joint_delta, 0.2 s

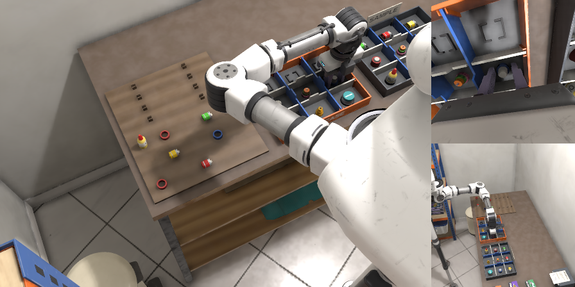R joints -12 81 98 113 -78 -86 -88, 553 -322 17, 0 0 -100, -25 -97 0, 35. Torso joints 655. Base. Camera 122 418 1085, 41 -29 -87, -65 -76 -5

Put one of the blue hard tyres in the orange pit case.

R500501498501499499500505 B500500500
